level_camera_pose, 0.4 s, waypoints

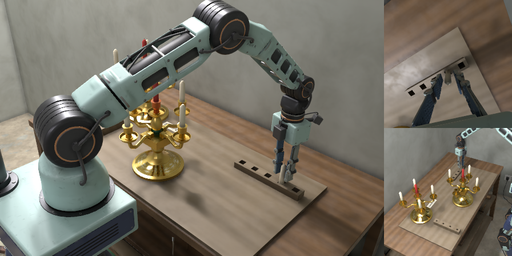R 285 734 984, 0 100 0, 51 0 -86, 35. Base. Camera 1613, 1 51 86, 100 -1 0
R571683496500600500551500414035 B500500500

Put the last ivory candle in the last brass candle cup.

R571684496500600500551500414007
